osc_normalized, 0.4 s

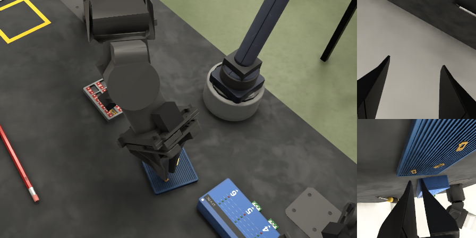R 198 43 879, -7 70 -71, -99 -10 0, 13. L 285 269 997, 84 -31 -44, 17 92 -35, 75. Camera 437 245 1457, -45 -36 -82, -73 67 10

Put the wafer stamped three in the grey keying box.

[-0.001, 0.009, -0.061, -0.020, 0.030, -0.017, 0.64, 0.000, 0.000, 0.000, 0.000, 0.000, 0.000, -1.00]
